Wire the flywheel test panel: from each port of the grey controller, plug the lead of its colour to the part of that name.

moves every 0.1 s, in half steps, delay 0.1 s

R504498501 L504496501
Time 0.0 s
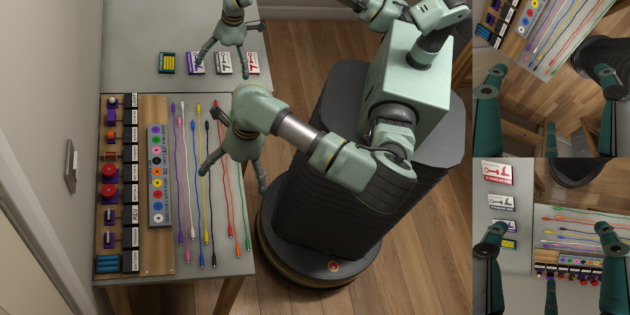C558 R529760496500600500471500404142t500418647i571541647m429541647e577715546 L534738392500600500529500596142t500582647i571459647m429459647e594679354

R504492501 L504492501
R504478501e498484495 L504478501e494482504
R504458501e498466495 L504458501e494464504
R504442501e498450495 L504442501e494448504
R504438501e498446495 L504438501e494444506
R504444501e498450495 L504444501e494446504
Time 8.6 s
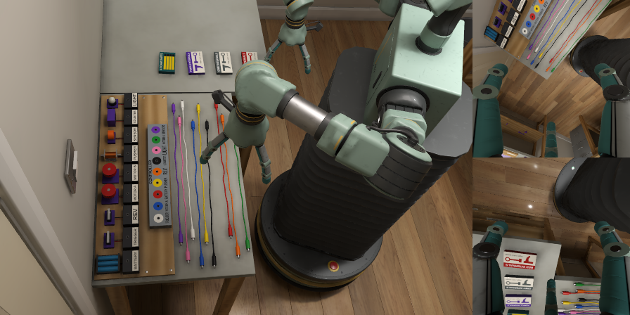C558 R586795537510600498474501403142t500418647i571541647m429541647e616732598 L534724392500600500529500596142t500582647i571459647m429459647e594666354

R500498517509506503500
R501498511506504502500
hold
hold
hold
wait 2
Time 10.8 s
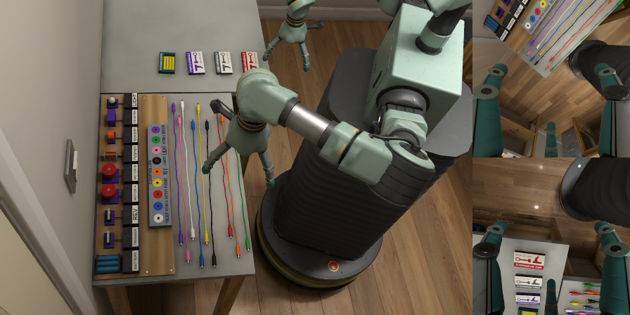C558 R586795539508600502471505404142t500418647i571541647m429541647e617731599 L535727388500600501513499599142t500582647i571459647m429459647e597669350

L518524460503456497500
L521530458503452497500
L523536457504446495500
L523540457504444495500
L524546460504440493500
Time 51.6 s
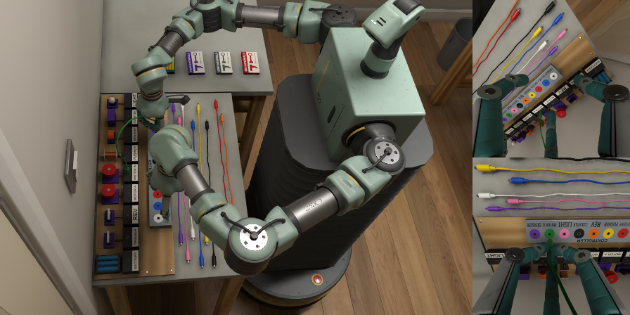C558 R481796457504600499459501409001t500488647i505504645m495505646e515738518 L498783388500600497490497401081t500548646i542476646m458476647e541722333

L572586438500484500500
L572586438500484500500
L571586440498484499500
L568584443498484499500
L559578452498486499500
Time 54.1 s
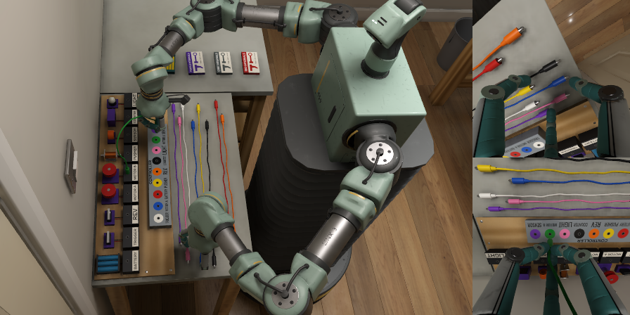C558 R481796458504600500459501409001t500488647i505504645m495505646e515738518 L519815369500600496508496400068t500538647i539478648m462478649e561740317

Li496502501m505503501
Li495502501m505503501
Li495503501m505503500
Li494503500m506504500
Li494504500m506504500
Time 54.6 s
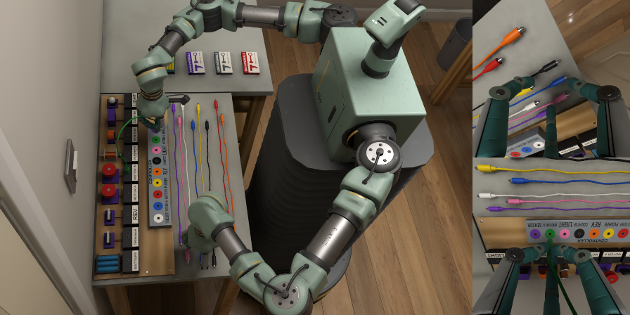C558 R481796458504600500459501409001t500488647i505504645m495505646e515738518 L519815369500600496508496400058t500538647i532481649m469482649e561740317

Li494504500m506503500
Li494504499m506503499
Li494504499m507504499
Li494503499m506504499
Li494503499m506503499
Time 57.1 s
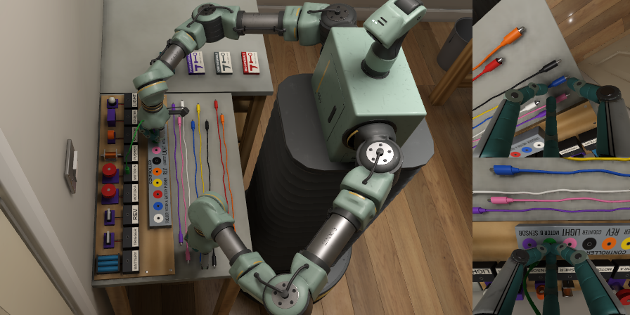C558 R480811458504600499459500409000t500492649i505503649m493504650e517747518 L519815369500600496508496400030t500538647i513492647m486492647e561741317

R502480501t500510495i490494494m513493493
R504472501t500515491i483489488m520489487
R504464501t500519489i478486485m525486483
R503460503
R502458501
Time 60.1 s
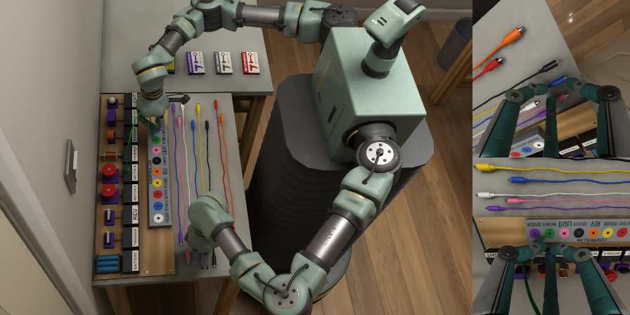C558 R480796458504600499459500409006t500481645i506502645m493503646e515738519 L519815369500600496508496400030t500538647i513492647m486492647e561741317

Rt500491501
Rt500491501
Rt500491501
Rt500491500
Rt500494500
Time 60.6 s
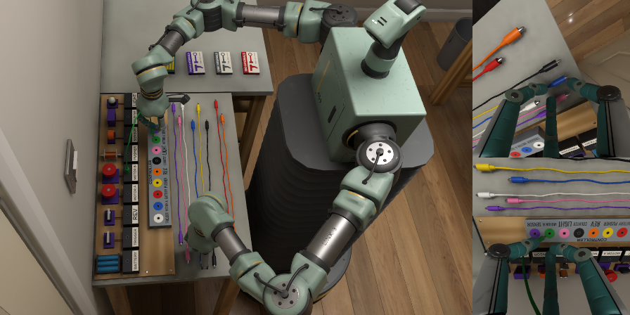C558 R480796458504600499459500409016t500466647i506502645m493503645e515738519 L519815369500600496508496400030t500538647i513492647m486492647e561741317

hold
R503494503
R506488502
R509480503502500501500
R514470503
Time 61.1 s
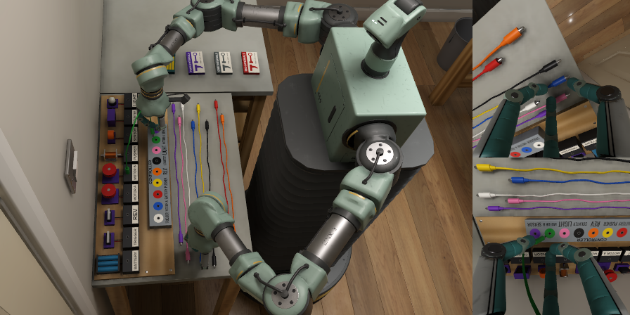C558 R481795458504600499459500409018t500463646i506502645m493503645e515737519 L519815369501600496508496400030t500538647i513492647m486492647e561741317

R516464503
R517460506
R519458513503500497500
R520460522508502494500
R521462532515502493500
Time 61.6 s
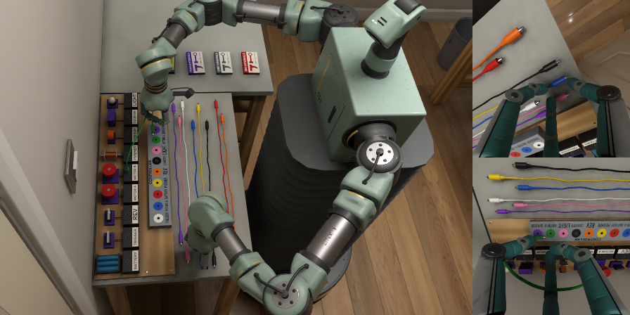C558 R484787460505600501459503409018t500463646i506502645m493503645e515731521 L519815369500600496508496400030t500538647i513492647m486492647e561741317

R522464541520502492500
R522466548525502489500
R524468553525504488500
R524468555527504488500
R523468556527504488500
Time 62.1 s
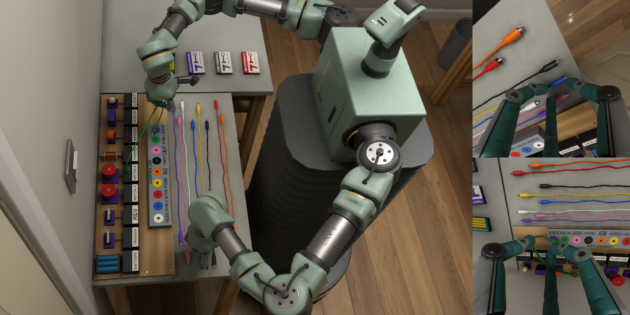C558 R489780470513597519458522412018t500462646i506502645m493503645e515721522 L519815369501600496508496400030t500538647i513492647m486492647e561741317

R524468555527504488500
R524468555527504488500m503499499
R524468555527504488500
R524468555527502490500
R524470555525502489500
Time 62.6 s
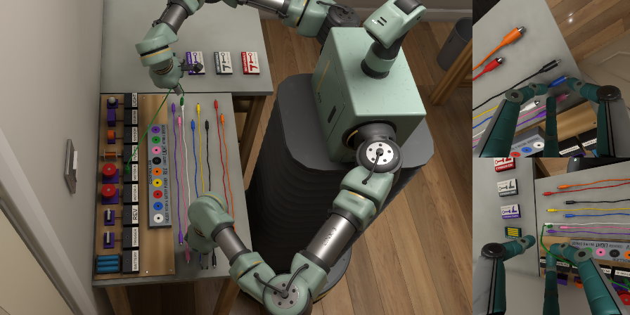C558 R494773482522590538458544420018t500462646i506503645m494504646e515711522 L519815369501600496508496400030t500538647i513492647m486492647e561741317

R524472553525502489500
R519476543522502493500
R514482532516502495500
R510488520510502497500
Re501486492
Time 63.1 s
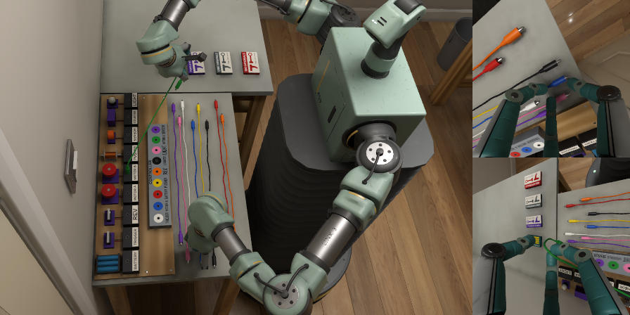C558 R498768491527582550460557428018t500462646i506503645m494504646e516704522 L519815369501600496508496400030t500538647i513492647m486492647e561741317

R504496506
R503496503
hold
hold
hold
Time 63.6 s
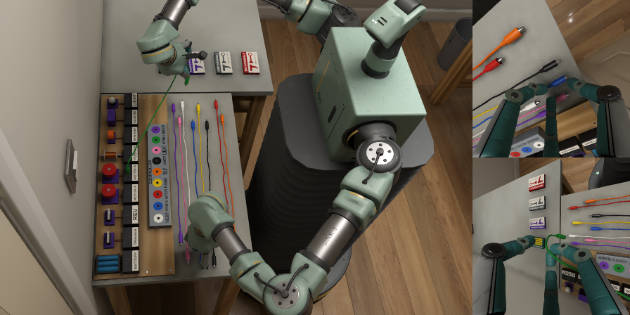C558 R498768492528582550460557429018t500462646i506503645m494503646e517702521 L519815369500600496508496400030t500538647i513492647m486492647e561741317

Rt500504500
Rt500504502
Rt500504502
Rt500505501
Rt500507500
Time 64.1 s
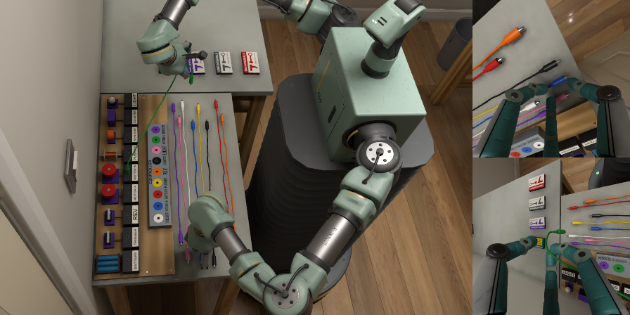C558 R498768492528582550460557429015t500467648i506503645m494503646e517702521 L519815369501600496508496400030t500538647i513492647m486492647e561741317

Rt500508500
Rt500508499
Rt500509499
Rt500507499
hold
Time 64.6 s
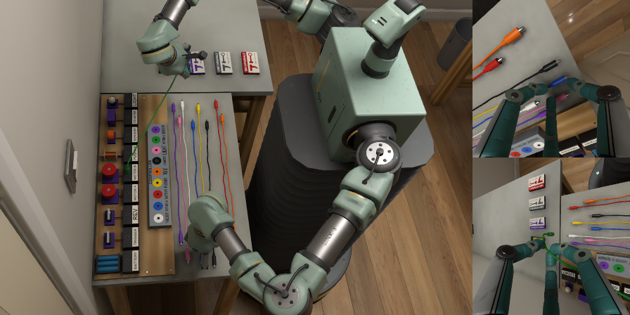C558 R498768492528582550460557429007t500480647i506503645m494503645e517702521 L519815369500600496508496400030t500538647i513492647m486492647e561741317

hold
hold
R503504503503500499500
R504510506
R507522511506500496500
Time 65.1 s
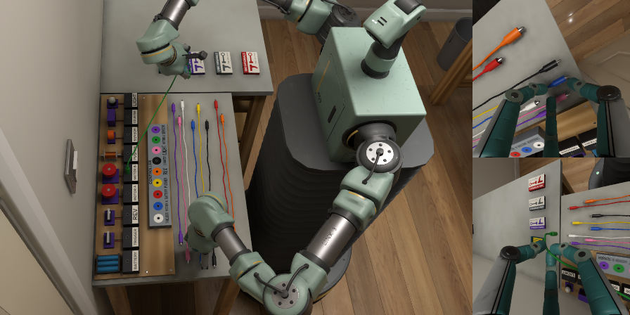C558 R498769492528581551460558429005t500482647i506503645m494503645e516703521 L519815369500600496508496400030t500538647i513492647m486492647e561741317

R510532514508500494500
R512544519511500493500
R512548519513500494500
R512548521513500494500
R511542517510500495500
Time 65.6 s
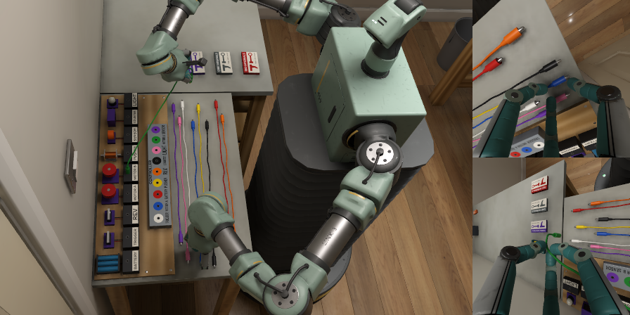C558 R500777495532576557463565434005t500482647i506503645m494503645e515709519 L519815369500600496508496400030t500538647i513492647m486492647e561741317

R509526511508500496500
R506510506
hold
hold
R502504505
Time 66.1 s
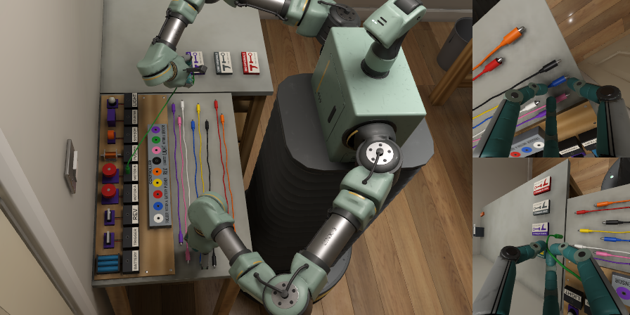C558 R501781497533573560465569437005t500482647i506503645m494503645e514711518 L519815369500600496508496400030t500538647i513492647m486492647e561741317

R504508506500500500500
R504508506
hold
hold
hold
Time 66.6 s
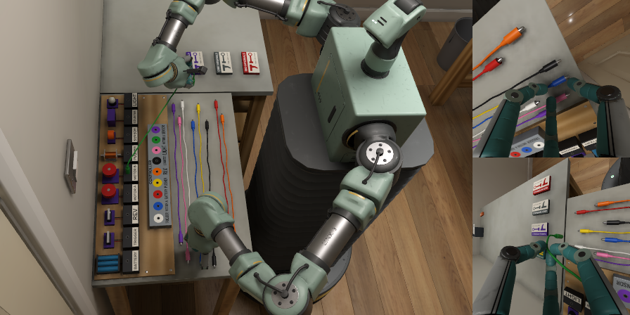C558 R501783497534572560465569437005t500482647i506503645m494503645e514712518 L519815369501600496508496400030t500538647i513492647m486492647e561741317

R504498506
R506498508503500499500
R509498516
R512498519
R514498526
R517498529503500499500
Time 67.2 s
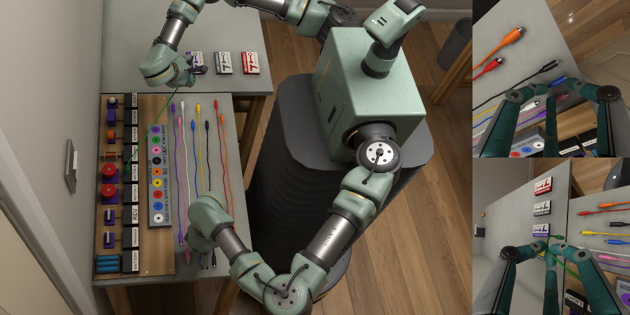C558 R503783500534571561465570438005t500482647i506503645m494503645e515712521 L519815369501600496508496400030t500538647i513492647m486492647e561741317

R519498532
R519498530503500499500
R519498530503500499500
R517498529
R516498529503500499500
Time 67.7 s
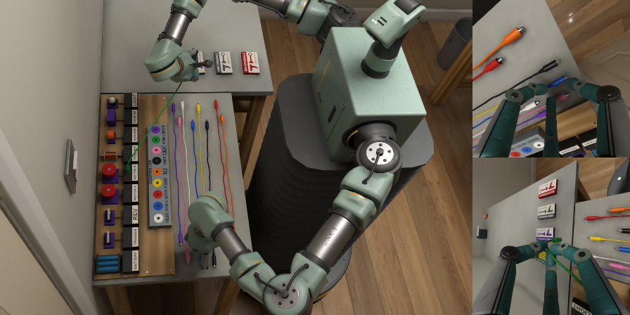C558 R506783506534570563466571439005t500482647i506503645m494503645e517712526 L519815369500600496508496400030t500538647i513492647m486492647e561741317

R514498526
R512498519
R508498513
hold
hold
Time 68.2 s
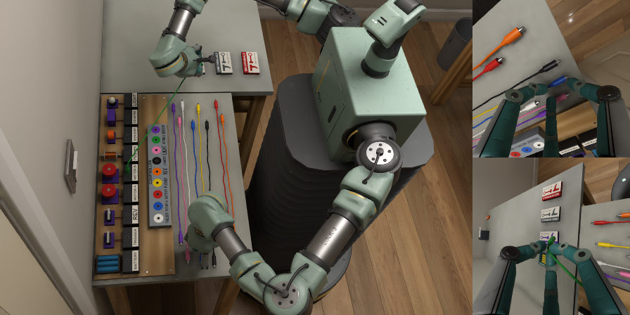C558 R508783510535569563466572439005t500482647i506503645m494503645e518711529 L519815369500600496508496400030t500538647i513492647m486492647e561741317

hold
hold
R504498506501500498500
R508498509
R511498512
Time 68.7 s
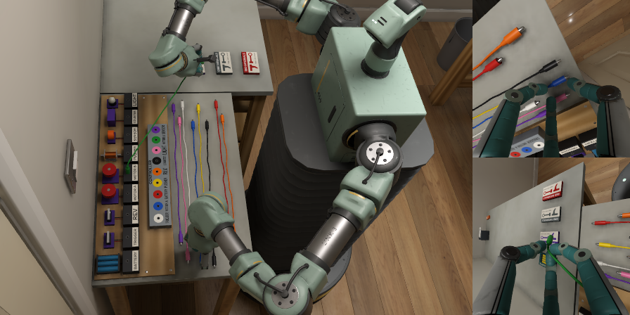C558 R508783511535569563467572440005t500482647i506503645m494503645e518711530 L519815369501600496508496400030t500538647i513492647m486492647e561741317

R510496514
R510496514
R509498516
R509498516
R509498516
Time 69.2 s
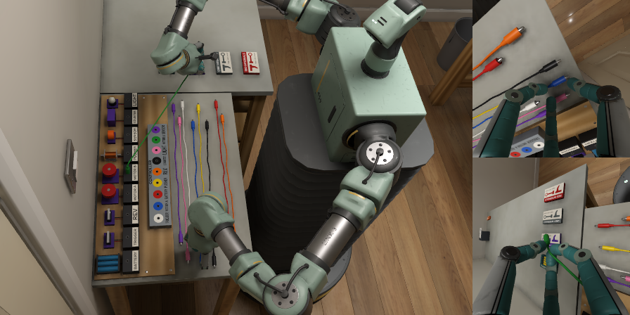C558 R510783513535569563467573440005t500482647i506503645m494503645e519711532 L519815369501600496508496400030t500538647i513492647m486492647e561741317

R510498514
R510498514
R512498515t500501499
R511498517
R503498499t500501499
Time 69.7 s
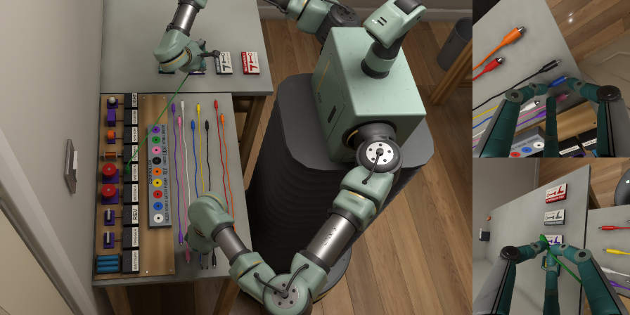C558 R511783516535569563467573440005t500483646i506504645m494504646e520711535 L519815369501600496508496400030t500538647i513492647m486492647e561741317

R499498496t500501499m503496498
Ri496495498m504493496
Rt500500501i495494496m505492495
Ri494495496m506493495
Ri493496496
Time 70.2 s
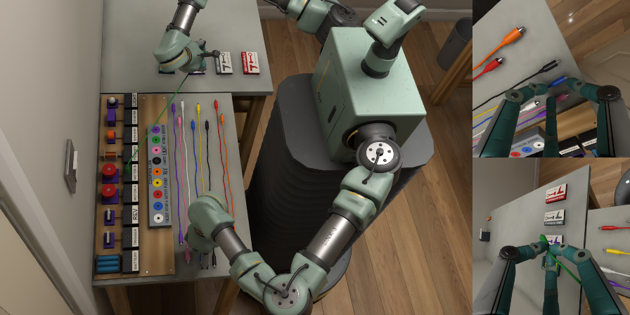C558 R511783515535569563467573440003t500483646i505502644m494502645e520711534 L519815369500600496508496400030t500538647i513492647m486492647e561741317

Rt500502499i500502500m501502500
Rt500507497i494498497m507498497
Rt500512495i488494493m513494493
R502498501497500503500t500512494i486492491m514492490
R499498496494500504500m514492491
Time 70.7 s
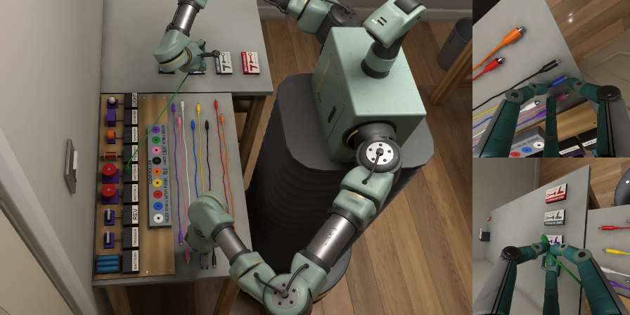C558 R511783515535569563467573440001t500487645i505503645m495503645e520711534 L519815369500600496508496400030t500538647i513492647m486492647e561741317

R497498490487500508500t500510495
R494498485479500512500
R490498480471500517500
R489498475466502520500
R486496472463500521500
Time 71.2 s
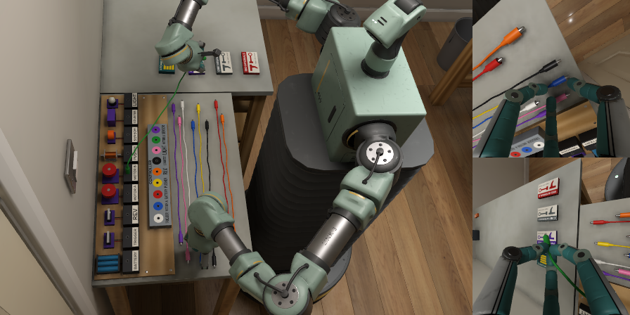C558 R509783512529580553461560430000t500487645i504502645m496503645e523713541 L519815369500600496508496400030t500538647i513492647m486492647e561741317

R486496472461500521500
R486496472461500521500
R486498474461500521500
R486498472461500521500
R486496474461500521500
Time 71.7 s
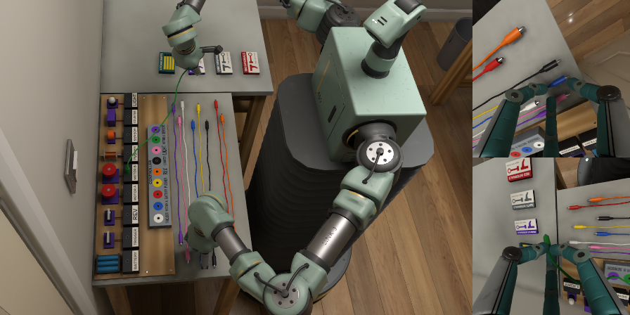C558 R505783504515595527454531417000t500487645i505502645m496503645e529719552 L519815369501600496508496400030t500538647i513492647m486492647e561741317

R488496475464500519500
R491496478468500519500
R493498483476500515500
R496498488482500511500
hold
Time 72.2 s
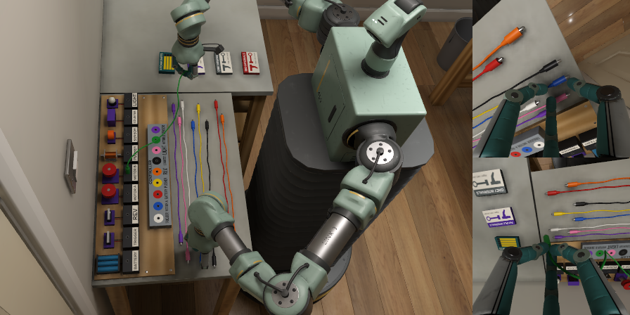C558 R502783498501600502451502413000t500487645i505502645m496503645e535725559 L519815369500600496508496400030t500538647i513492647m486492647e561741317

hold
hold
hold
hold
hold
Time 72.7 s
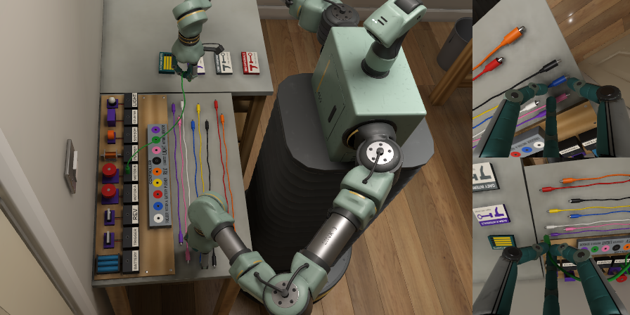C558 R502783498500600500451500413000t500487645i505502645m496503645e536725560 L519815369501600496508496400030t500538647i513492647m486492647e561741317

hold
hold
R503498486497500503500t500508496i489494493m511493493
R504502470494498506500t500506497i491495495m509494495
R507506443488494511500
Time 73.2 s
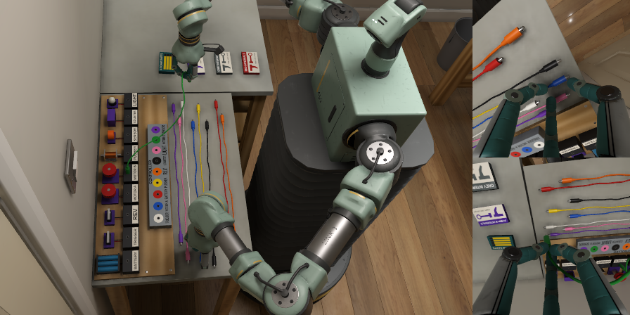C558 R502784495498600498452497412000t500486646i505502645m495503645e535726559 L519815369500600496508496400030t500538647i513492647m486492647e561741317

R508508420484492516500t500507497
R507512399479490518500
R502514389478492520500
R485516389482492517500
R463514398485494514500
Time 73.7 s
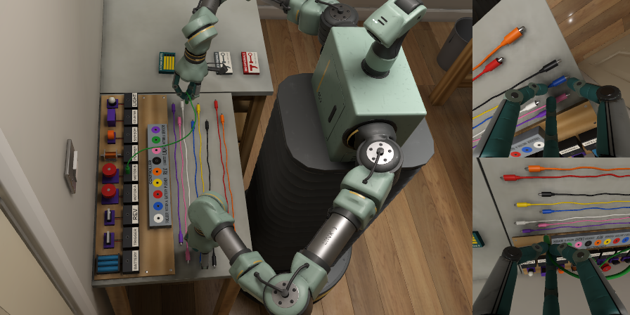C558 R500787472486598484459479411000t500486646i505502645m495503646e529734551 L519815369500600496508496400030t500538647i513492647m486492647e561741317

R437516413490496509500
R421520429
R421524447e466514431
R430528463t500509495i489494493m511494492e475510445
R450524481t500511495i487494492m513493491
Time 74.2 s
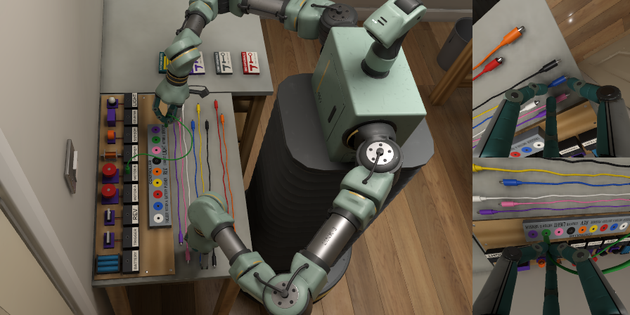C558 R485792459483597480461475411000t500486646i505502645m496503645e521738536 L519815369501600496508496400030t500538647i513492647m486492647e561740317

R469520492t500509496i490495494m510494493
R486510497t500508496m509494494
R496504501
hold
hold
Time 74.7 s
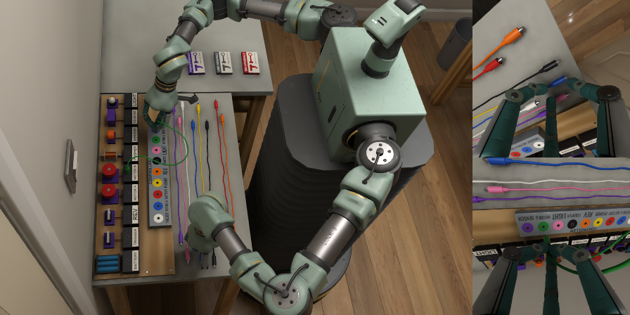C558 R481795457483597480461475411000t500486646i504502645m496503645e520739533 L519815369500600496508496400030t500538647i513492647m486492647e561741317

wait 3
R502508501
R504518501
R503530503
R503536503
R501534503501500503500
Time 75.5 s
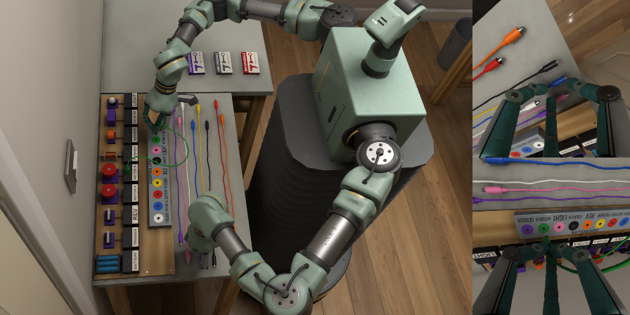C558 R481800458483597480461475411000t500486646i504502645m496503645e521742533 L519815369500600496508496400030t500538647i513492647m486492647e561741317

R502526501
R502518501
R502512501500500500500
R502508501
R502506501
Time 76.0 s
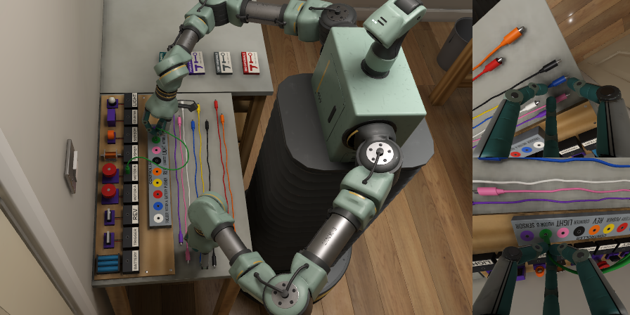C558 R481805458482596481461475411000t500486646i504502645m496503645e522745533 L519815369500600496508496400030t500538647i513492647m486492647e561741317

hold
Rm510494493
Rt500510495i488494492m512493492
Rt500511495i487493492m513492491
Rt500512494i486493490m514492490
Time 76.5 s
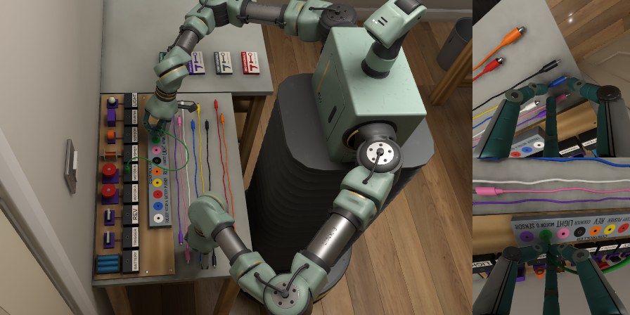C558 R480805458482596481461475411000t500486646i504502645m496503645e522745533 L519815369500600496508496400030t500538647i513492647m486492647e561741317

R504502501
R504504501
R504508501i486493491
R503512503
R503516503
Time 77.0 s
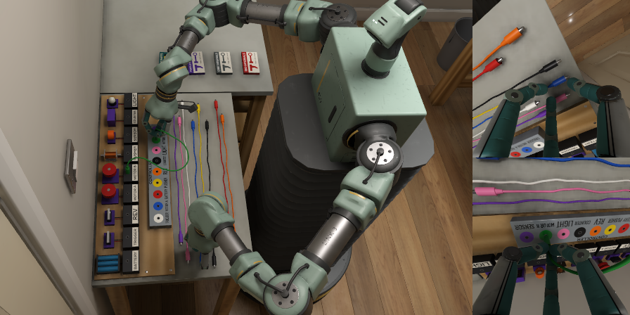C558 R481806458482596481462475411000t500487645i504502645m496503645e522746533 L519815369500600496508496400030t500538647i513492647m486492647e561741317

R504516501
R504518501
hold
hold
Rt500511495
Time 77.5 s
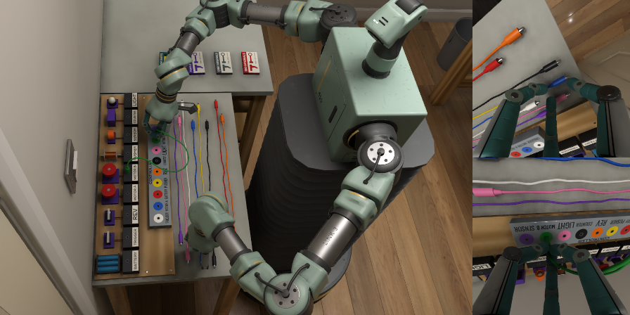C558 R481807458482596481462475411000t500487645i504502645m496504645e522747532 L519815369500600496508496400030t500538647i513492647m486492647e561741317

hold
hold
Rt500495499i503502500m496501500
hold
Rt500495499i504502500m496501500
Rt500494499i504501500m495500500
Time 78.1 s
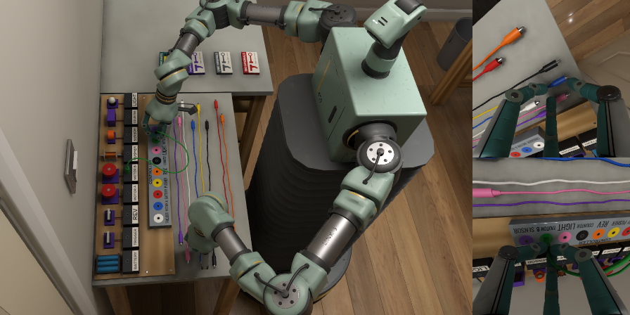C558 R481809458482597481461475411007t500483644i507504644m492505645e522747532 L519815369501600496508496400030t500538647i513492647m486492647e561741317

Rt500494499i505502501m495501500
Rt500491502i505503502m495503502
Rt500489503
Rt500488502m499502501
Rt500490501
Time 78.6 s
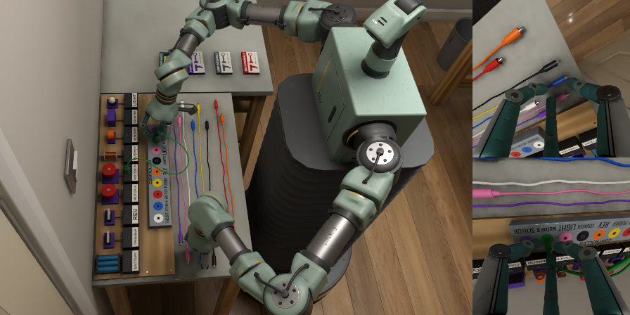C558 R481808458482596481461475411025t500468646i512507646m486508647e522747532 L519815369500600496508496400030t500538647i513492647m486492647e561741317

hold
hold
hold
R505490504
R506480508501500498500
R509460518504500495500
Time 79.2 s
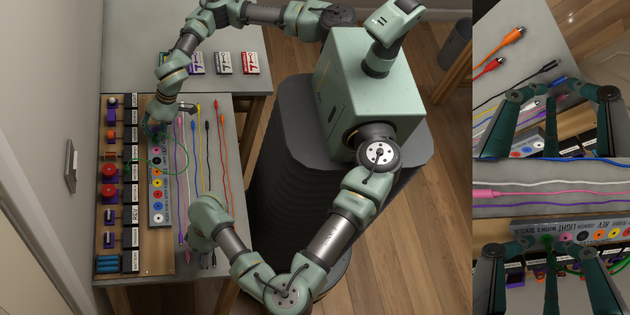C558 R481807458482597481461475411029t500463646i513507646m487508646e522747533 L519815369500600496508496400030t500538647i513492647m486492647e561741317

R516442527509500492500
R533430533512500489500
R554426533515500488500
R579438529512498489500
R597456525509496492500
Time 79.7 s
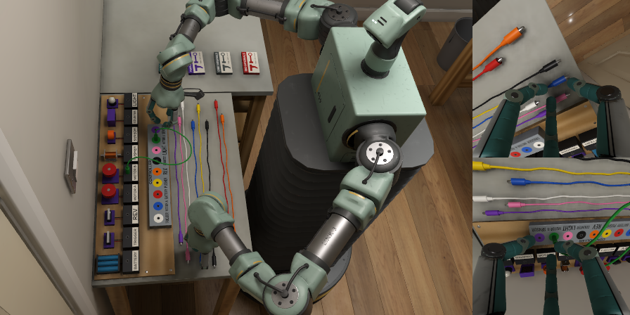C558 R492793465490599489460486409029t500463646i513507646m487508646e521736537 L519815369501600496508496400030t500538647i513492647m486492647e561741317

R600482522506490496500
R592500523508482496500
R576520524510472495500
R561534525513464494500e504496508
R552544526515460494500e502502505
